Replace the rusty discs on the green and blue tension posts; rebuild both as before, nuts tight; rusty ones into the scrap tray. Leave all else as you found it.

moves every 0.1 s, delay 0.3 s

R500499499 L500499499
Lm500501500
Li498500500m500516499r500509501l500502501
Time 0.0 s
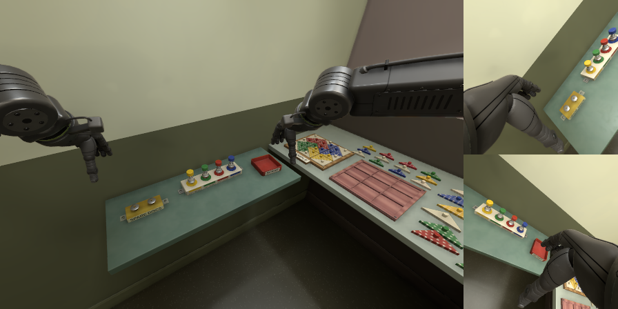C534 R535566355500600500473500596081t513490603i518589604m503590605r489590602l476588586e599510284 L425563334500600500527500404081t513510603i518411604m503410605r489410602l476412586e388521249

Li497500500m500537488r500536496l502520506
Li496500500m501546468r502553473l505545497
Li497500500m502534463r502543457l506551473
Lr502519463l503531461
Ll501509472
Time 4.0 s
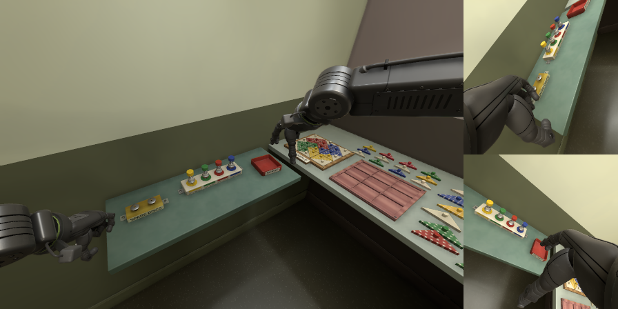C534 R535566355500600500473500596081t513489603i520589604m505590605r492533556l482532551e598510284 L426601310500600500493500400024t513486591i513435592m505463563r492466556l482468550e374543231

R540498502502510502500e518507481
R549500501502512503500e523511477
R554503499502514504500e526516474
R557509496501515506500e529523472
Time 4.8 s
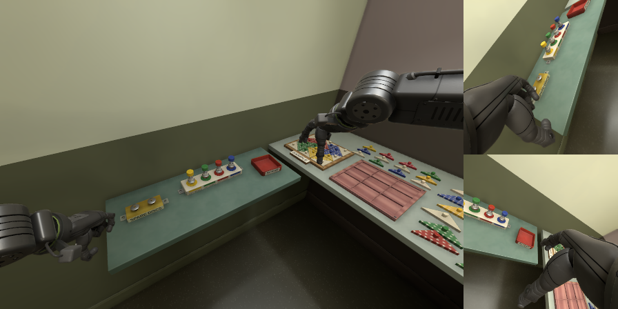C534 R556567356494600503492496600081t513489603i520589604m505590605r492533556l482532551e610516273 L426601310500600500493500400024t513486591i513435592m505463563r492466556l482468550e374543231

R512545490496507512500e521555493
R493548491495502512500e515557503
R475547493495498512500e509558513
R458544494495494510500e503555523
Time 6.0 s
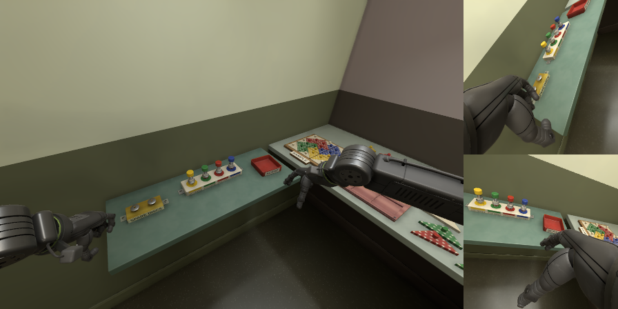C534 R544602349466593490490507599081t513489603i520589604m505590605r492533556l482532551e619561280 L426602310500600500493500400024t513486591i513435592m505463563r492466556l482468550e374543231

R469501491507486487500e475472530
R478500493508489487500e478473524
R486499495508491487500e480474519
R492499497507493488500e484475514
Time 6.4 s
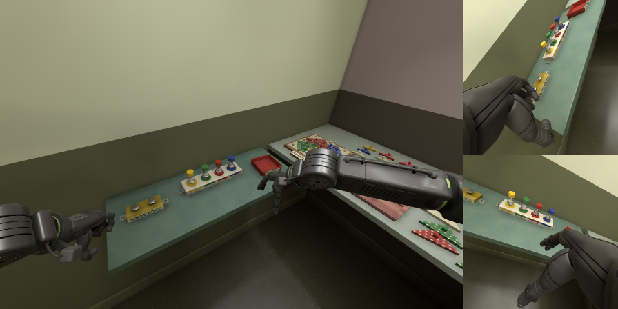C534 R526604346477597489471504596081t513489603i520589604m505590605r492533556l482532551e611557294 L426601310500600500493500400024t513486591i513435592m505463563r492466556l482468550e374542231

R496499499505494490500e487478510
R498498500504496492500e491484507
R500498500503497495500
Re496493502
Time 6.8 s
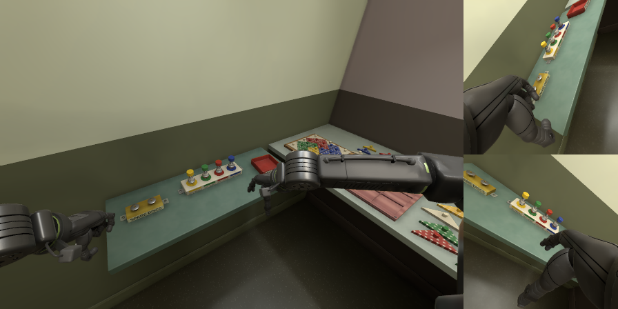C534 R520604344492600496461501592081t513489603i520589604m505590605r492533556l482532551e604548301 L426601310500600500493500400024t513486591i513435592m505463563r492466556l482468550e374542231

hold
hold
R500500499
hold
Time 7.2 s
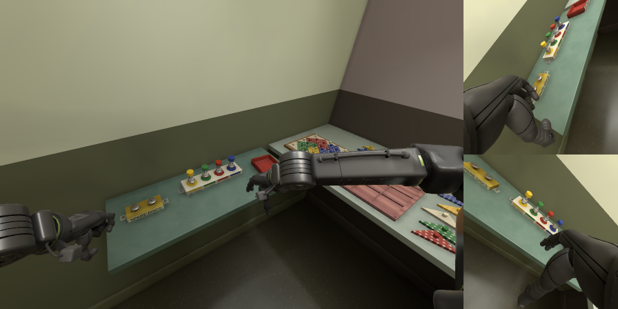C534 R520604345500600500457500590081t513489603i520589604m505590605r492533556l482532551e602544302 L426601310500600500493500400024t513486591i513435592m505463563r492466556l482468550e374542231

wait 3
R501499498
hold
hold
R500499499
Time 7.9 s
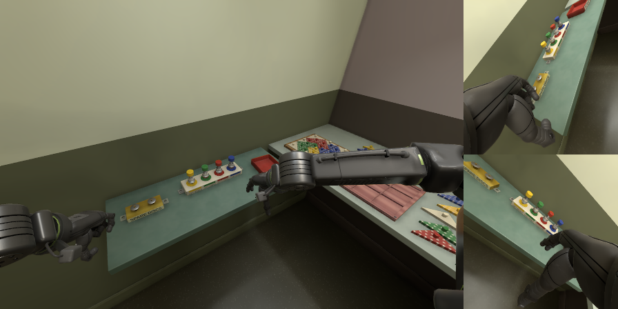C534 R520604345500600500457500590081t513489603i520589604m505590605r492533556l482532551e602544302 L426601310500600500493500400024t513486591i513435592m505463563r492466556l482468550e374542231

R500499499
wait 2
B501499501
B507496505
B516490511
B527483518
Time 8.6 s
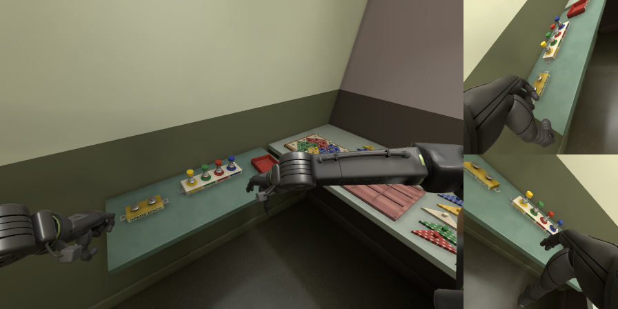C534 R520604344500600500457500590081t513489603i520589604m505590605r492533556l482532551e602544302 L426601310500600500493500400024t513486591i513435592m505463563r492466556l482468550e374542231

B536477524
B544472529
B550469533
B553468535
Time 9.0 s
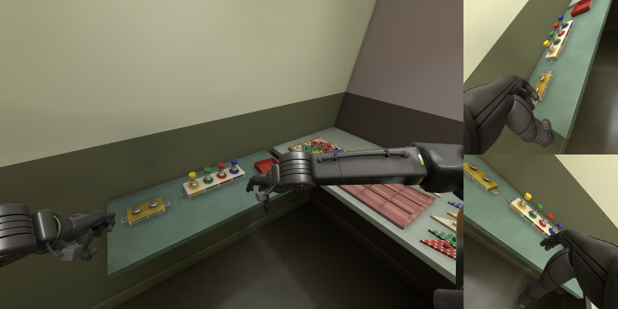C534 R520603345500600500457500590081t513489603i520589604m505590605r492533556l482532551e602544304 L426601311500600501493501400024t513486591i513435592m505463563r492466556l482468550e374543233

B554467536
B554468536
B551469534
B546472530
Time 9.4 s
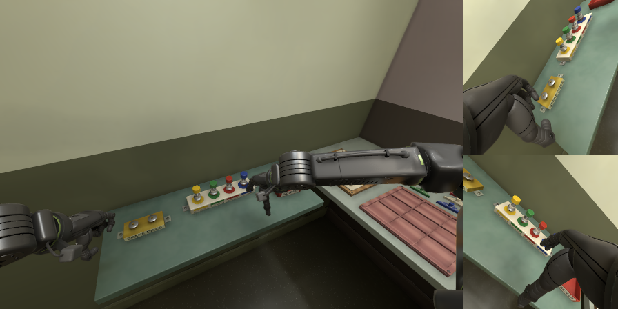C534 R520604345500600500457500590081t513489603i520589604m505590605r492533556l482532551e601544303 L425601310500600500493500400024t513486591i513435592m505463563r492466556l482468550e374542232

B539476526
B530481521
B520487515
B510493507
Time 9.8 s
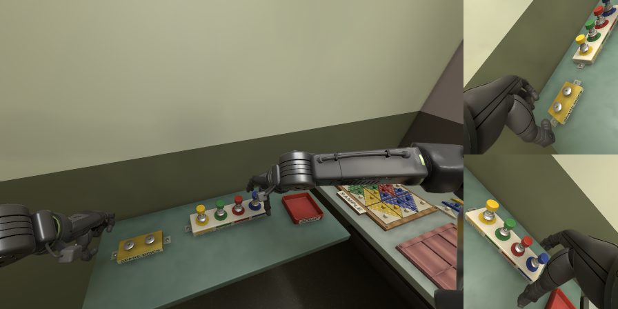C534 R520604344500600499457500590081t513489603i520589604m505590605r492533556l482532551e602543301 L426601310500600500493500400024t513486591i513435592m505463563r492466556l482468550e374542230

hold
hold
hold
hold
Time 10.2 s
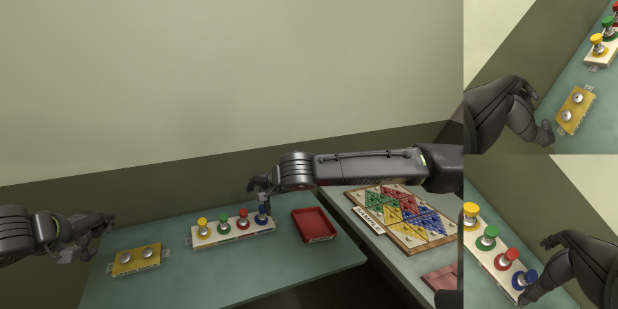C534 R520604343500600500457500590081t513489603i520589604m505590605r492533556l482532551e602543301 L426601309500600500493500400024t513486591i513435592m505463563r492466556l482468550e374542230

hold
hold
hold
hold
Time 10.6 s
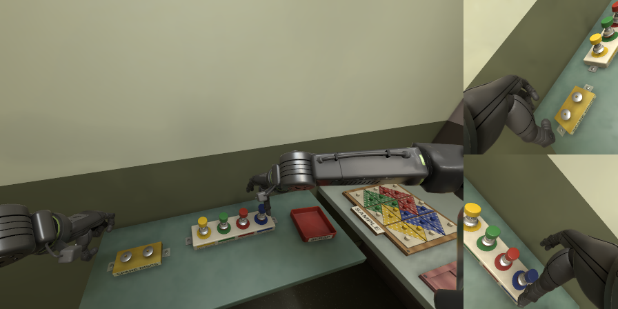C534 R520603344500600500457500590081t513489603i520589604m505590605r492533556l482532551e602544303 L426601310500600501493501400024t513486591i513435592m505463563r492466556l482468550e374542232

B496497500
B487490500
B480484500
B480484500
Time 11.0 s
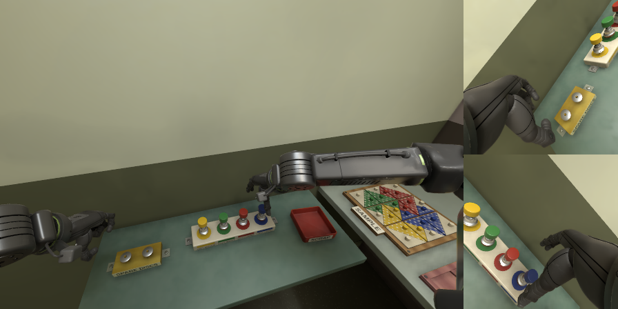C534 R520604344500600500457500590081t513489603i520589604m505590605r492533556l482532551e602544302 L426601310500600500493500400024t513486591i513435592m505463563r492466556l482468550e374542231

B488491500
hold
hold
hold
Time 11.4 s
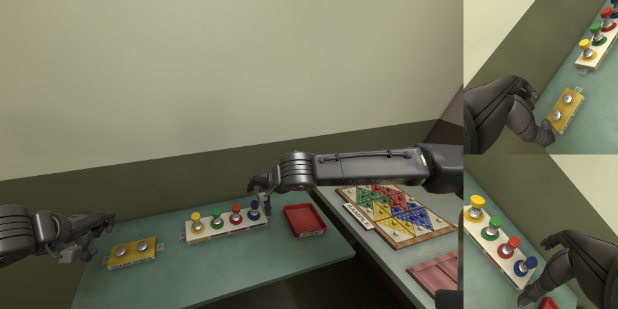C534 R520603344500600500457500590081t513489603i520589604m505590605r492533556l482532551e602544302 L426601310500600501493501400024t513486591i513435592m505463563r492466556l482468550e373542231

hold
hold
hold
hold
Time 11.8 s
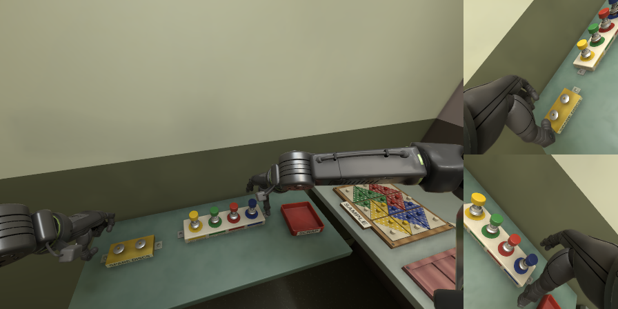C534 R520604344500600499457501590081t513489603i520589604m505590605r492533556l482532551e603543302 L426602310500600500493500400024t513486591i513435592m505463563r492466556l482468550e375542231

hold
hold
hold
R500500500500507500500t500502501i500496501m500498500 L503506505500501500500
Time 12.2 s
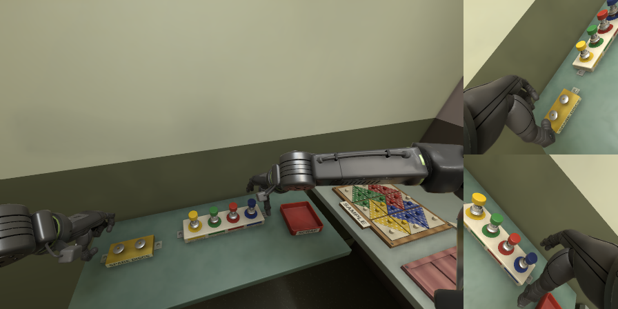C534 R520604344500600500457500590081t513489603i520589604m505590605r492533556l482532551e602544303 L426601310500600501493501400024t513486591i513435592m505463563r492466556l482468550e374542231

R500500501500515500500t500507501i500490501m500493500 L505515513500502500500
R499501503500520500500t500511501i500486501m500488500 L508528523
R499502504500522500500t500513501i500488500m500488500 L511537530500502500500
R499502505500523500500t500512500i500489500m500488500 L513543532500503500500
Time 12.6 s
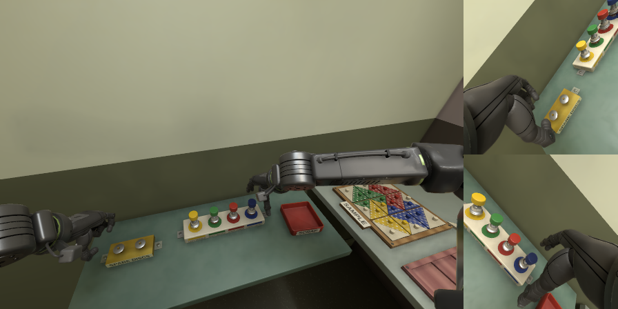C534 R520604344500600500458500591081t513490603i520588605m505589605r492533556l482532551e602544303 L426601310500600500492500400024t513486591i513435592m505463563r492466556l482468550e374542232

R498503505500523500500t500511500i500491500m500488500e480495514 L512544531e514513545
R498503505501523500500t500505500i500496500m500495500e478489514 L510540524500503500500
R498503505501523500500t500505500i500497500m500495500e474485514 L507533516
R498503506501523499500t500504500m500497500e472483514 L504521508501502500500
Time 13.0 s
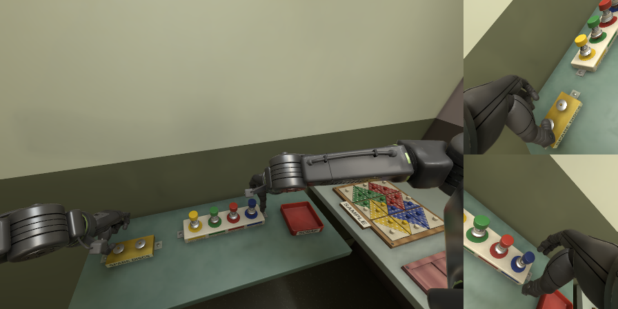C534 R520604346500600499481501598056t513504605i520572606m505575605r492533556l482532551e597543306 L429612319500600500490500401024t513486591i513435592m505463563r492466556l482468550e377544244

R498504507500523499500t500499500i500499500m500499500e470482513 L502511503
R498505508500522499500t500510499i500494499m500495499r500501499l500501499e468482512
R497505508500522500500t500502500i500499500m500499500r500501500e467483511
R498505508500523500500t500509499i500496499m500495499r500500499l500500499e467484510
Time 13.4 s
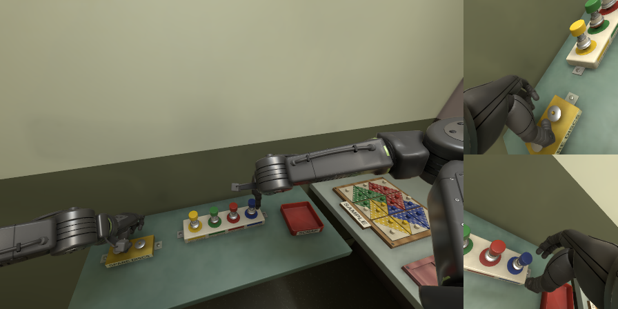C534 R519606348499600500507500600042t513512605i520566606m505567605r492533556l482532551e590539310 L431624326500600499487499401024t513486591i513435592m505463563r492466556l482468550e380548253

R498505507500523500500t500497500i500502500m500501500r500500501l500500501e466485509
R498505506500523499500i500502500e466487508
R498505506501523499500e467486506
R498505505501522500500e466488505
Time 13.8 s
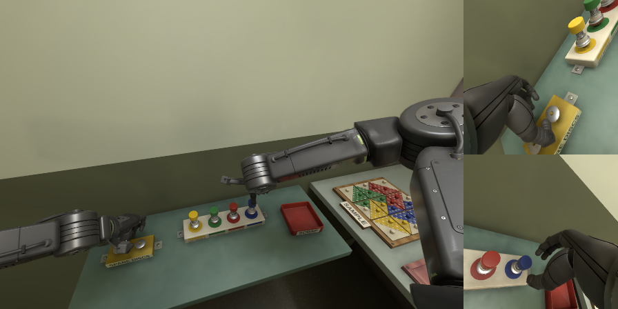C534 R518608350500600499532501595034t513517604i520563605m505564605r492534555l482533550e579533314 L432625326500600500487500401024t513486591i513435592m505463563r492466556l482468550e381549254

R499504504500522500500e467488503
R500504503500522500500l500500499e468489502
R500504502500523500500e468491502
R500504501500523500500e469492501
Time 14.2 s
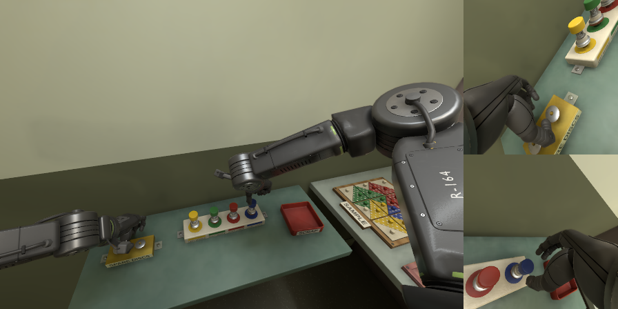C534 R517610353500600500556500583038t513514604i520565605m505565605r492534556l482533551e569529316 L432625326500600500487500401024t513486591i513435592m505463563r492466556l482468550e381549254

R500504501500522500500e471494501
R500502500500516500500e479496500
hold
hold
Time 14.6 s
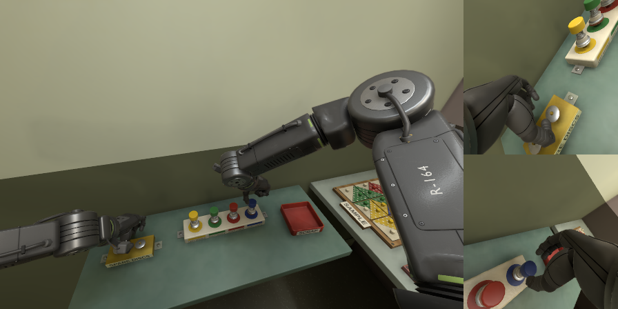C534 R517611354500600500575501566039t513514604i520565605m505565605r492534556l482533550e559525317 L432625326500600500487500401024t513486591i513435592m505463563r492466556l482468550e381549254

hold
hold
hold
hold
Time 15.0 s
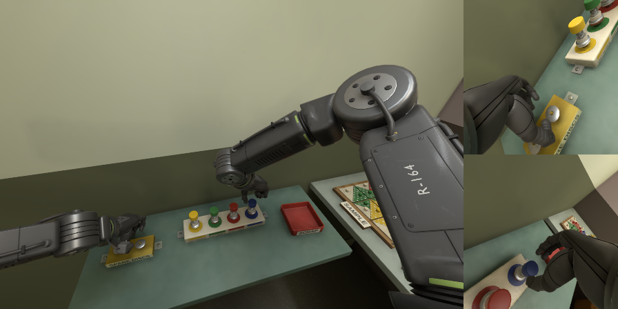C534 R517612354500600500584501555039t513513604i520565605m505565605r492534556l482533550e554524317 L432625326500600500487500401024t513486591i513435592m505463563r492466556l482468550e381549254

L501499499
L501498499
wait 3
R501505499
R501510499e491503502
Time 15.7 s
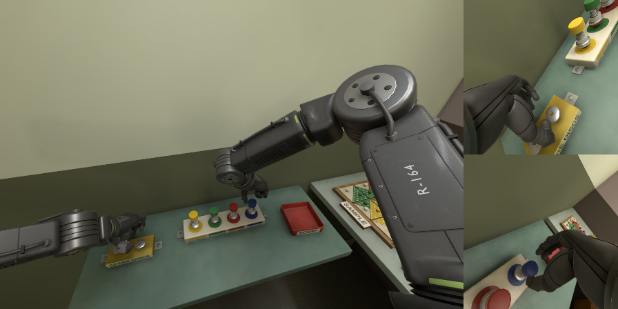C534 R517612354500600499584501555039t513513604i520565605m505565605r492534556l482533550e554524317 L432625326500600500487500401024t513486591i513435592m505463563r492466556l482468550e381549254

R500514499e487503502
R500514499e486502501
R500510499
hold
hold
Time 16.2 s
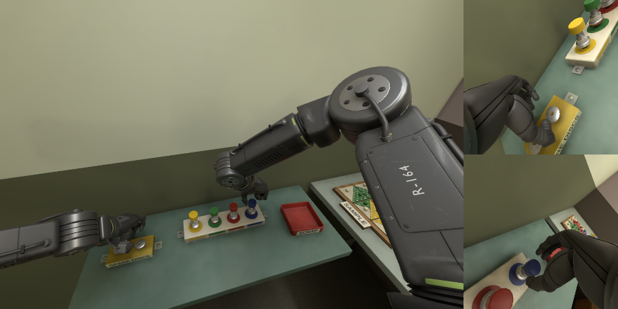C534 R517615354500600499584501555039t513513604i520565605m505565605r492534556l482533550e552524317 L432625326500600500487500401024t513486591i513435592m505463563r492466556l482468550e381549254

Rt500503500i500498500m500498500
Rt500505500i500495500m500496500
Rt500505500m500496500
Rt500504500i500495500m500496500
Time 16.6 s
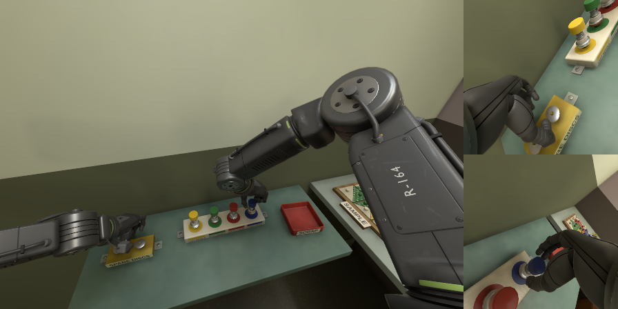C534 R517617354500600499584501555039t513514604i520565605m505565605r492534556l482533550e550524317 L432624326500600500487500401024t513486591i513435592m505463563r492466556l482468550e381549253

Rt500504500i500496500m500496500
Rt500504500i500496500m500496500
Rt500504500i500496500m500496500
Rt500499500i500495500m500496500
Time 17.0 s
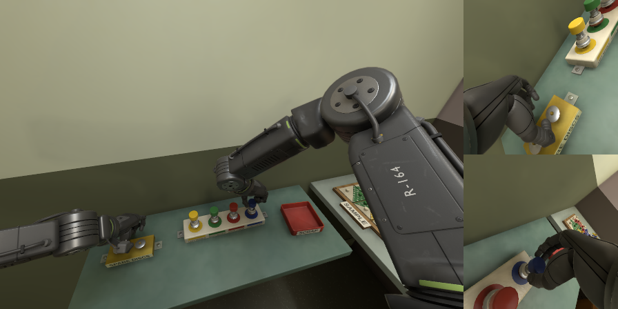C534 R517617354500600499584501555028t513519604i520559605m505560605r492534556l482533550e550524317 L432624326500600500487500401024t513486591i513435592m505463563r492466556l482468550e381549253

Rt500505499i500498500m500498500r500500499
Rt501514496i499495498m500495498r500500497l500500498
Rt502522493i498491497m500492496l501500498
Rt502522493i498490497m500491496l501500498
R501500499501498500500t502522493i499489497m500490496r500500498l501501498
R501499499501489500500r500500498
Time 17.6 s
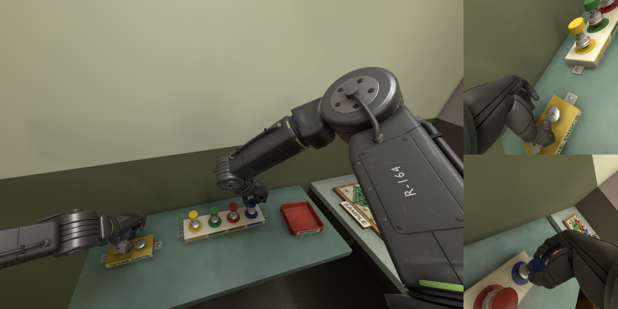C534 R517617354500600499584501555022t513521604i520555605m505557605r492534555l482533549e550524317 L432624326500600500487500401024t513486591i513435592m505463563r492466556l482468550e381549253

R501499499500476500500r500500498l500500498
R501500500500458500500r500500498l500500498e533500498
R501500499499443500500e559515499
R500500499500434500500r500500498l500500498e581531497
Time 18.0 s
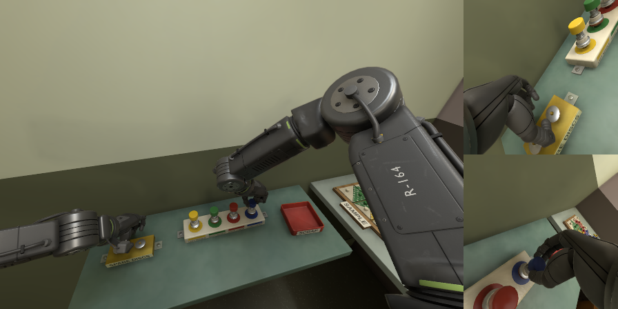C534 R517617354500600500582500558020t513523604i520555605m505556605r492534552l483534547e550524317 L432624326500600500487500401024t513486591i513435592m505463563r492466556l482468550e381548254

R500500499500430501500e589546491
R501500499501429501500e589551482
R501499499501429501500r500501499l500501499e578552476
R502500500501430501500e561545475
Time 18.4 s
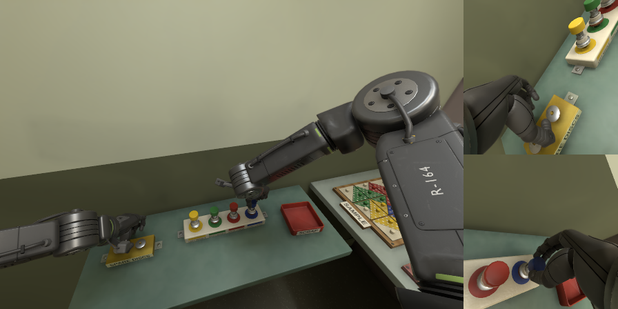C534 R517617354500600498539501592020t513523604i521555605m505556605r492534550l482534544e566527317 L432624326500600500487500401024t513486591i513435592m505463563r492466556l482468550e381549254

R502500500501432501500
R502500500501436502500
R501499500501441503500r500501499
R501499501501444503500
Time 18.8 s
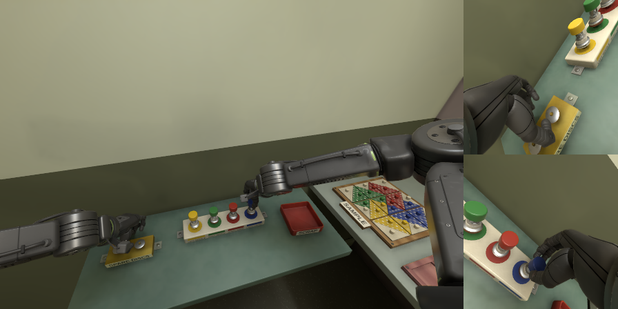C534 R516617354501600498461503592020t512523604i521555605m505557605r492534548l482535543e591543310 L431624326500600500487500401024t513486591i513435592m505463563r492466556l482468550e380549254

R501500501501442502500
R500499501500437503500e485528514
R499499500499432503500t501520493i497488496r499501499
R499499500499431503500e462519524
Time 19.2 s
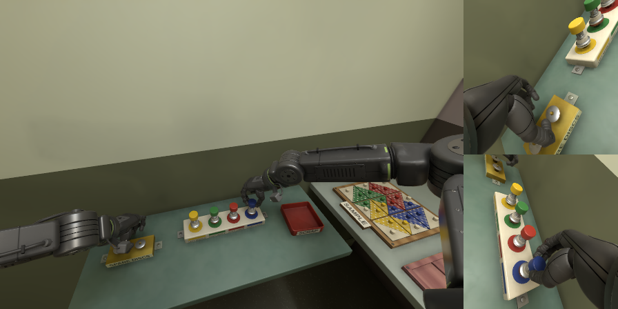C534 R517617354502600499411503545020t513524604i521555605m505557605r492535548l482535543e596546308 L432625326500600500487500401024t513486591i513435592m505463563r492466556l482468550e381549254

R499499499499439503500
R499499499499452502500t500515495i499490497m500492497
Rt500505499i500496499m500497499
R500499499499491501500t500499500i500501500m500501500
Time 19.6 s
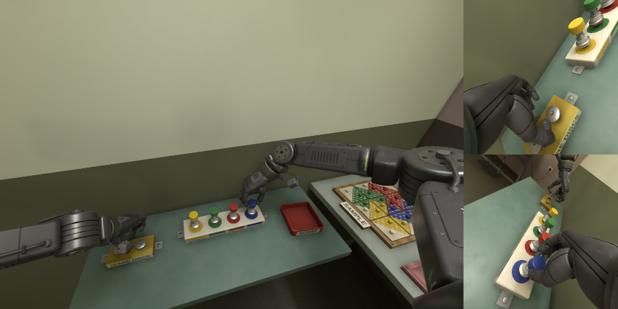C534 R517618354502600500403502475020t515524604i520556605m505557605r491536547l482535543e590555313 L432625326500600500487500401024t513486591i513435592m505463563r492466556l482468550e381549254

R500499499499506500500t500499500i500502500
R500499499500519500500t499499500i500502500m500502500
R500500499500537500500t500498500i500502500m500502500e525493486
R500500499500553500500t499495500i500504500m500504500r500499501l500500501
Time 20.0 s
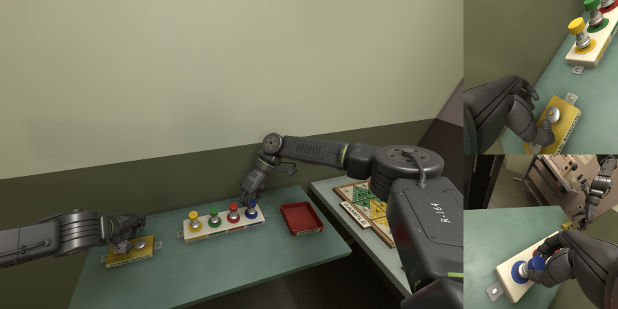C534 R517617354500600500421500439022t515522605i521557605m505557605r491536547l482535543e582556317 L432625326500600500487500401024t513486591i513435592m505463563r492466556l482468550e381549253

R501499498500564500500t499495500r501498503
R500499498500567500500t498497500i499502500m500501500r500498506l500498504e527473480
R500498498501564501500r500499505l500499503
R498498497501558502500l501499505e509475490
